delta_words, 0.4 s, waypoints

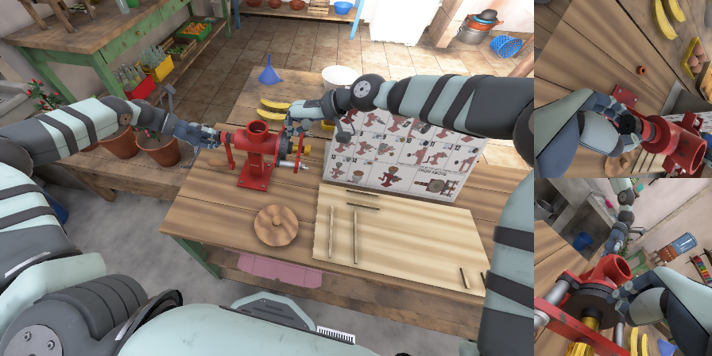R 65 386 417, -24 97 10, -89 -26 38, 0, tips 13 43 98, 23 41 105, 4 35 99, -8 34 51. L -147 437 460, 98 0 -21, -8 -94 -34, 23, tips 14 -22 104, 18 -59 105, 3 -57 105, -11 -52 103. Base. Camera 607, 0 82 58, 100 0 0

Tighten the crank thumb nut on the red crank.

R down 8 tipaway 0 open 1t493495501i502503500m500507504r500500500 L down 1 away 1 tipaway 22 tipright 5 close 15t501476491i499514496m500510496r500500500 B500500500
